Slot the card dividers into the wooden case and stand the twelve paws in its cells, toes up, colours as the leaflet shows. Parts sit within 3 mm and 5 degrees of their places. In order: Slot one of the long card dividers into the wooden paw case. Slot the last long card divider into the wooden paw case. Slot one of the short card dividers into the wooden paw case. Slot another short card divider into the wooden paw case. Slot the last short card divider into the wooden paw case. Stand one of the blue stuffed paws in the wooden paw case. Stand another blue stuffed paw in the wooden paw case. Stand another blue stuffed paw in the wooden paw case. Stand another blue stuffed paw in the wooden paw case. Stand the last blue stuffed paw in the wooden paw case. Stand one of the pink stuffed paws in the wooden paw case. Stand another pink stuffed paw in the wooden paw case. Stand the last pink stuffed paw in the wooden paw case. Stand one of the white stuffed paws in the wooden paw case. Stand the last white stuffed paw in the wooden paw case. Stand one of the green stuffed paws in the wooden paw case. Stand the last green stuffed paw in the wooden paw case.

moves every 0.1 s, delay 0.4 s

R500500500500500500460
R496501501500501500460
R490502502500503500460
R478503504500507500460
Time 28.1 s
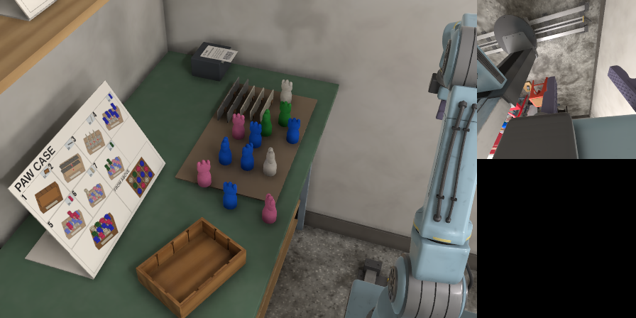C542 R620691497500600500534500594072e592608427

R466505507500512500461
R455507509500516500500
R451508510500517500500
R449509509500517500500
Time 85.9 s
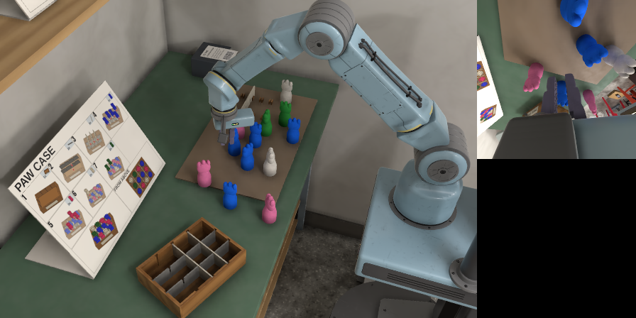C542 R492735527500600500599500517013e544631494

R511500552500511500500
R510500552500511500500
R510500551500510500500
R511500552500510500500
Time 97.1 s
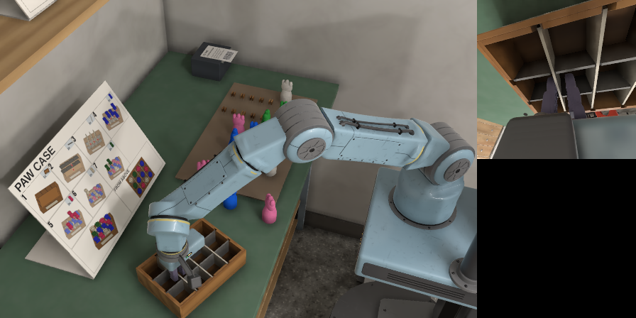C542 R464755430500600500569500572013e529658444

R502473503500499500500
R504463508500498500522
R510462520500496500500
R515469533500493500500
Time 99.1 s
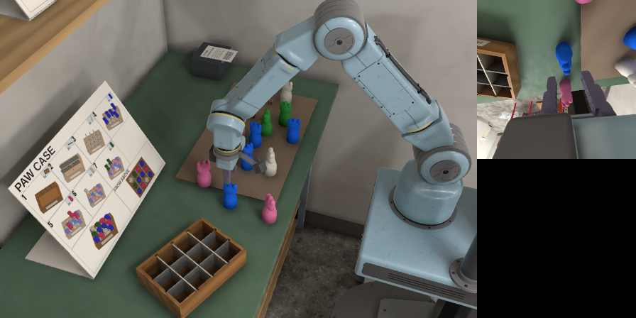C542 R494738490500600500533500594035e548625483

R500504500
R500509499
R499517499
R499522500
R500522501
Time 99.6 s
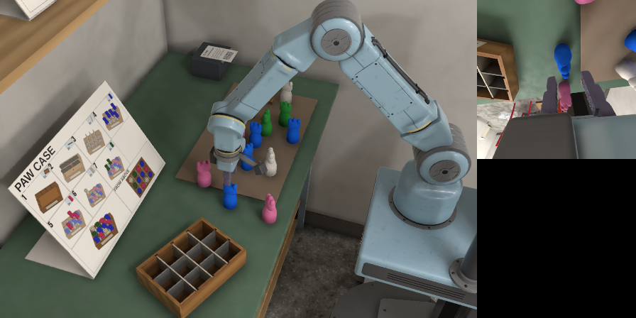C542 R494739490500600500532500595035e547626484

R501517502
R501510502
R501505502
hold
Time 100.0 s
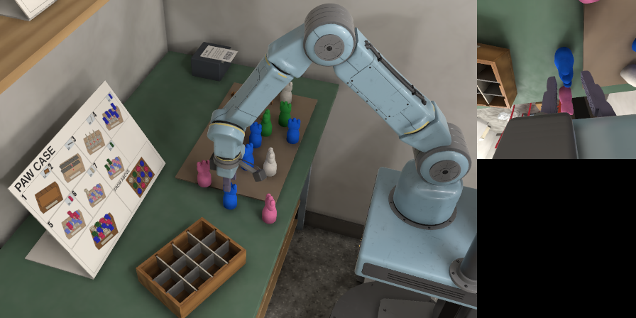C542 R493746490500600500533500595035e543630484

hold
R500500500500500499485
hold
hold
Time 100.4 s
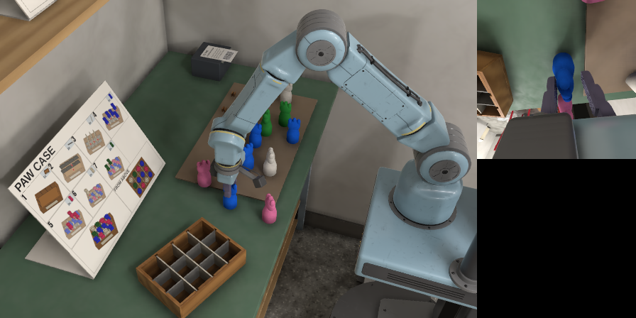C542 R494751491500600500533500595035e541633485

hold
hold
hold
R500494500501500500495
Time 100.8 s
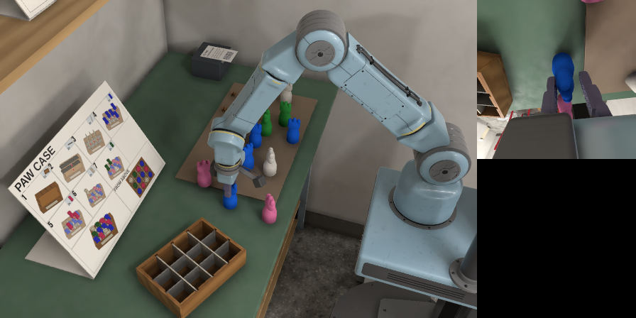C542 R494751491501600500533500595028e540633485

R500485500
R500472499
R499461498
R498453493499497500500
R496452486499494500500
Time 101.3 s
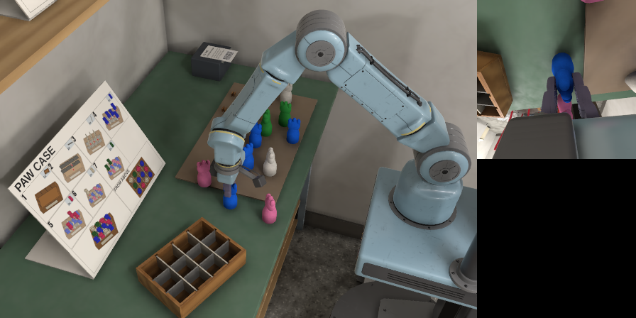C542 R494750491501600500533499595023e541633485

R492461475500489500500
R489472465500485500500
R488485459500482500500
R488495458500482500500
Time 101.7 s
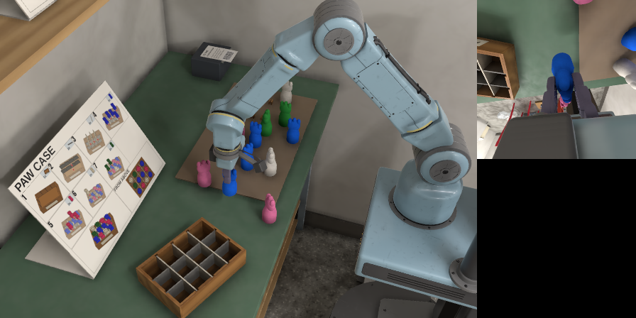C542 R493734489500600500531500595023e549624483

R487500457500482500500
R487501457500482500500
R487501457500481500500
R487500458500481500500
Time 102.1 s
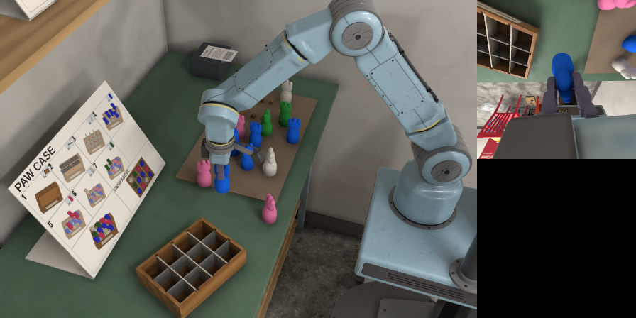C542 R489721476500600500511500599023e553620478

R487500458500482500500
R488500458500482500500
R488500458499482500500
R487500457499482500500
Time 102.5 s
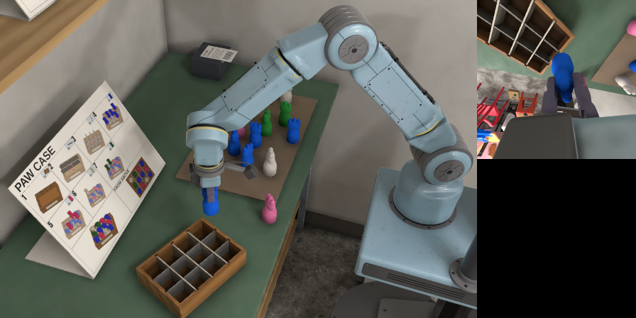C542 R483721457500600501482499598023e549624471

R487501458500482500500
R488501459500482500500
R489500462500484500500
R491501470500487500500
